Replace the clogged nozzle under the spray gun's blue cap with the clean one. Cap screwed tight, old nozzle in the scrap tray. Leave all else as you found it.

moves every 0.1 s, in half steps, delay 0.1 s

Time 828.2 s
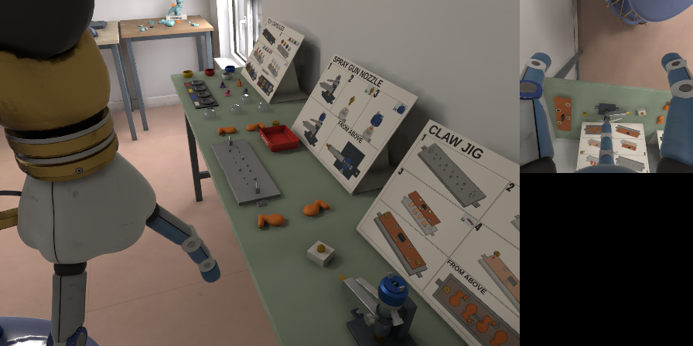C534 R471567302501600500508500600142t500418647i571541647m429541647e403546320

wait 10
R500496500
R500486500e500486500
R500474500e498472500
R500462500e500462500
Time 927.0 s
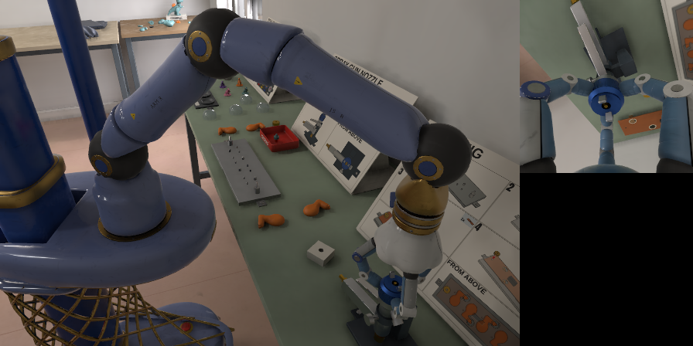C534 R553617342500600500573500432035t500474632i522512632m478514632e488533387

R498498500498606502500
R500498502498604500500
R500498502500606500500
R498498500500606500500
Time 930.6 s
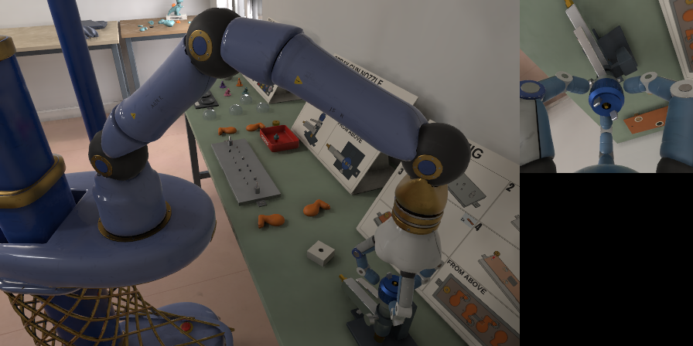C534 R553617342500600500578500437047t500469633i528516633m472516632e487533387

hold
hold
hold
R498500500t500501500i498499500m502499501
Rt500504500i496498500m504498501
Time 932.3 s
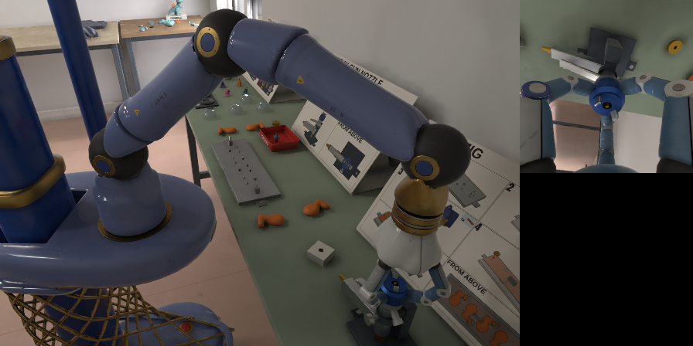C534 R552617342500600500493500400035t500475632i524512632m479514632e490534391

R500498498500596502500
R498498498498582500500
R498498498498568500500
R498498498500558502500
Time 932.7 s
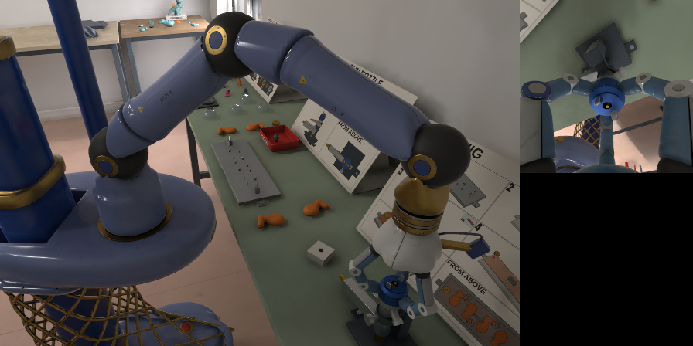C534 R553617342501600500429501430035t500475632i524512632m479514632e492535395

R498498498500552502500
R498498498500552502500t500518487i472489481m522484481e511510515
R498498498500554502500
R498498498500554502500
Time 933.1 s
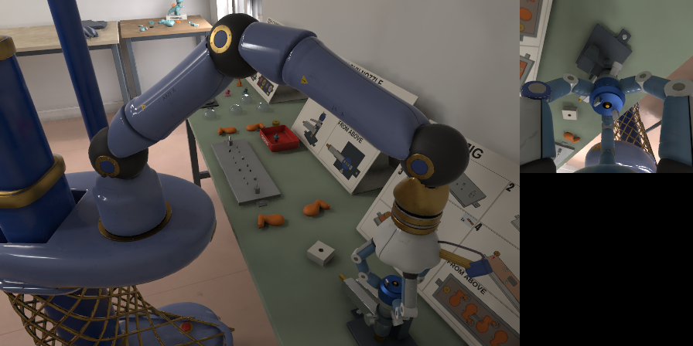C534 R553617343501600500406501465035t500475632i525511632m480514632e494537397

R498498498500554500500i471491481m521483482
R498498498500550500500
R498500500500492500500i469494481m518479482
R498500500
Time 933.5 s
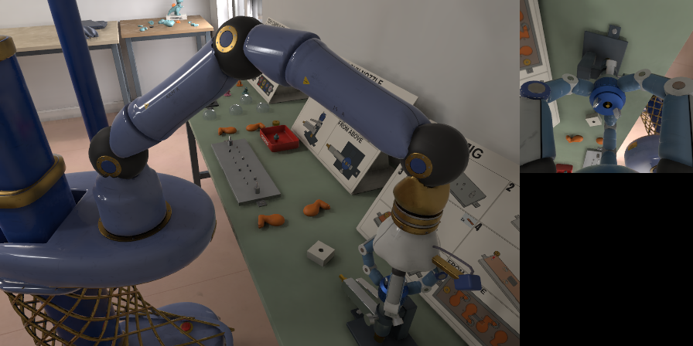C534 R553617343501600500400501502036t500475632i527507632m482518632e496538399

Rt500519487i470495481m519478481
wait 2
Rt500515491i478493486m519485486
R499498504t500505498i492498497m506493497
R499496504t500499500i500500501m500500501
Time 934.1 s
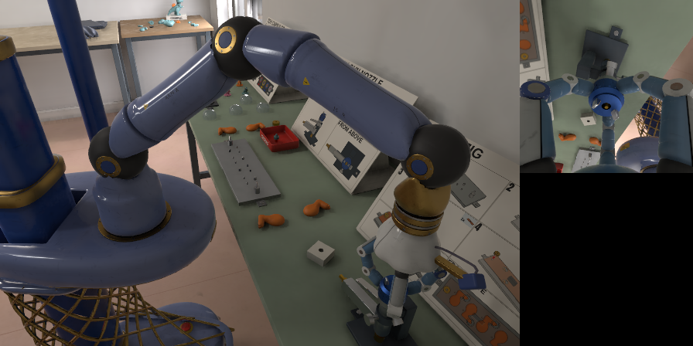C534 R553617342501600500401501490035t500475632i524509632m479516632e495538398

R500494502t500499500i501501500m499501500
R500486502t500498499i501501499m498501499
R500474502500500502500t500498499i501502499m498501499
R500458502t500494500i503504500m495502501
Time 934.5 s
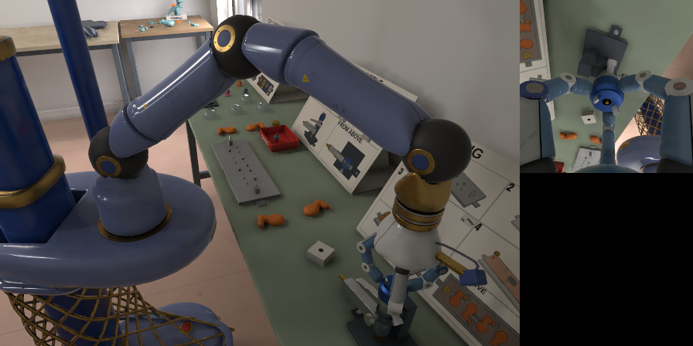C534 R553615342500600500400500490040t500472632i527510633m478517633e495537398

R500442500t500492505i508508507m490503508
R491426502t500490509i508508509m490503509
R484418507
R474424515t500496505i502503503m497500503
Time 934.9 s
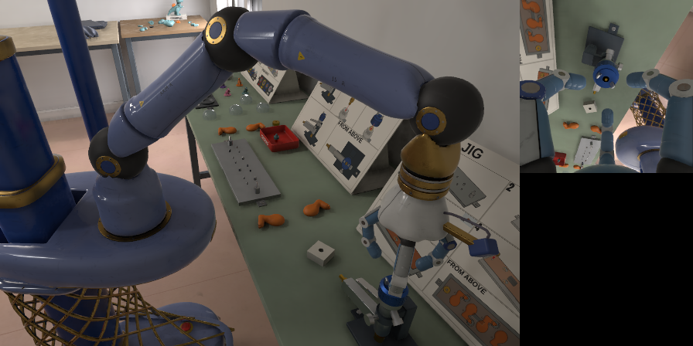C534 R552601343500600500400500490061t500462639i534518640m467521640e492534398

R463442521t500499502i500501501m499499501
R461460520t500499501
R468474516t500501499
R484488509t500500499
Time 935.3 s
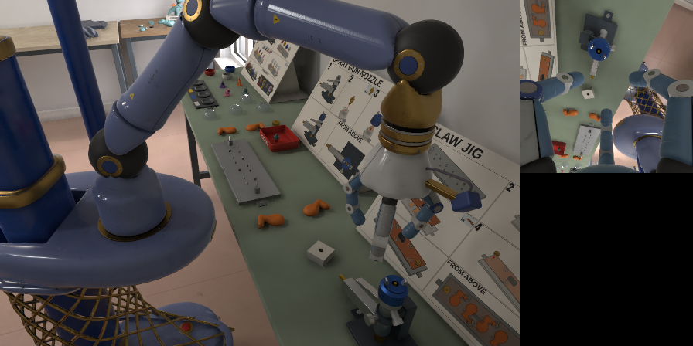C534 R544589347500600500400500490064t500460643i535520642m465520642e485526402

R495496503
hold
R500500500
hold
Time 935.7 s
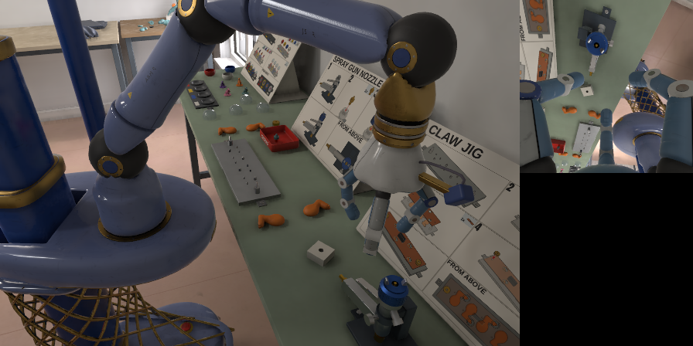C534 R543588348500600500400500490064t500460642i535520642m465520642e483525403

hold
hold
hold
hold
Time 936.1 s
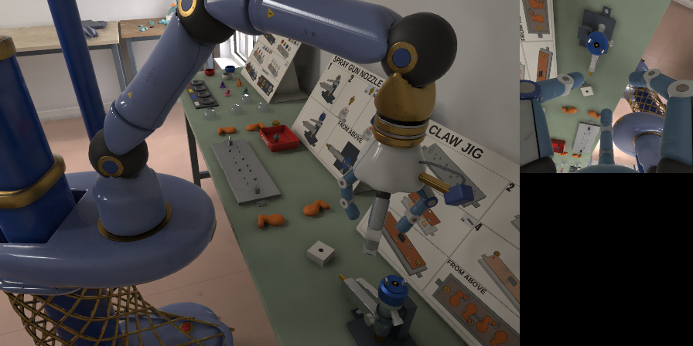C534 R543588348500600500400500490064t500460642i535520642m465520642e483525403

hold
hold
hold
hold
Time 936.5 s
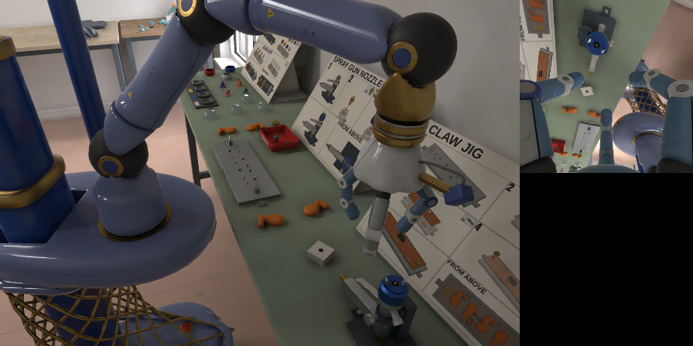C534 R543588348500600500400500490064t500460642i535520642m465520642e483525403

done
